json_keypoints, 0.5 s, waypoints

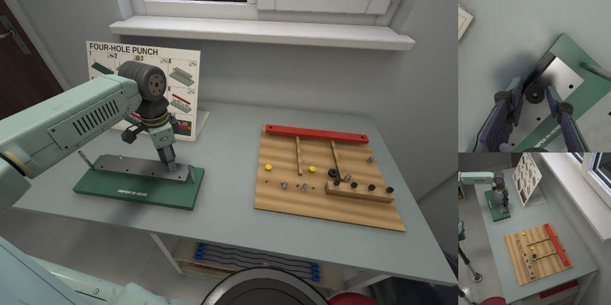R 498 357 64, 0 0 -100, -58 -82 0, 36. Base. Camera 228 34 504, 62 30 -73, 43 -90 0
{"arm": {"points": [497.8, 357.2, 184.1, 514.1, 380.1, 64.1, 481.7, 334.3, 64.1]}, "base": [0.0, 0.0, 0.000]}

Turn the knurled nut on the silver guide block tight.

{"arm": {"points": [497.9, 357.1, 184.1, 502.1, 366.3, 64.1, 493.6, 348.1, 64.1]}, "base": [-0.2, 0.1, 0.000]}
